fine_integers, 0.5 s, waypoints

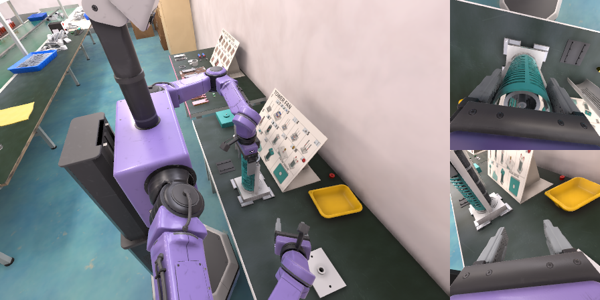R 390 -255 111, 47 75 -46, 85 -53 0, 68. L 342 3 180, -1 0 -100, 3 100 0, 84. Base. Camera 113 -530 812, 19 70 -69, 94 -33 -7
39010,-25525,11113,-20327,-11337,-12295,6769,34158,277,17998,-408,-31360,2,8411,0,0,0

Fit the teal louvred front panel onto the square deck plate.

39027,-25534,11133,-20329,-11340,-12292,6769,34240,141,17038,-400,-31347,-3,7969,1,-4,0
